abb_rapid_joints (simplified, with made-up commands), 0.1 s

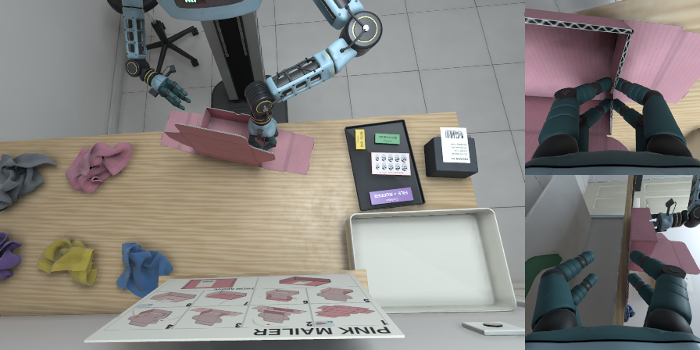R joints -53 13 12 102 122 -63 -128, 225 -189 776, 61 78 -16, 10 13 99, 46, tips 18 -31 131, 19 31 131, -19 31 131, -19 -31 131. L joints 65 42 -86 110 58 -78 -31, 452 121 851, 20 -3 -98, 19 98 0, 0, tips 18 5 129, 19 -7 126, -19 -7 131, -19 5 129. Torso joints 711. Base. Camera 830 186 1793, -27 -7 -96, 3 100 -9
T_ROB_R: MoveAbsJ [-53.4,13.4,12.3,102.3,122.2,-63.0,-128.1], v10, fine, tool0;
T_ROB_R: g_MoveTo 45.7;
T_ROB_R: Set_thumb [18.5,-31.1,130.8];
T_ROB_R: Set_index [18.6,30.8,131.1];
T_ROB_R: Set_middle [-18.6,30.8,130.8];
T_ROB_R: Set_ring [-18.6,-30.6,130.9];
T_ROB_L: MoveAbsJ [64.8,42.3,-85.8,110.0,58.0,-78.3,-31.1], v10, fine, tool0;
T_ROB_L: g_MoveTo 0.0;
T_ROB_L: Set_thumb [17.7,5.2,128.9];
T_ROB_L: Set_index [18.6,-6.7,125.7];
T_ROB_L: Set_middle [-18.6,-6.9,130.5];
T_ROB_L: Set_ring [-18.6,4.9,129.3];
Set_torso [711.4];
Set_base [0.0,0.0,0.0];

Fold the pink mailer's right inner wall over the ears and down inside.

T_ROB_R: MoveAbsJ [-49.2,13.9,10.4,95.9,122.4,-63.2,-130.5], v300, fine, tool0;
T_ROB_R: g_MoveTo 45.9;
T_ROB_R: Set_thumb [18.5,-31.2,130.8];
T_ROB_R: Set_index [18.6,31.0,131.0];
T_ROB_R: Set_middle [-18.6,31.1,130.7];
T_ROB_R: Set_ring [-18.6,-30.8,130.8];
T_ROB_L: MoveAbsJ [64.3,42.9,-86.5,110.0,57.4,-77.0,-33.2], v40, fine, tool0;
T_ROB_L: Set_thumb [18.8,-21.6,110.0];
T_ROB_L: Set_index [18.6,25.4,100.7];
T_ROB_L: Set_middle [-17.6,34.9,91.8];
T_ROB_L: Set_ring [-17.6,-34.2,95.1];
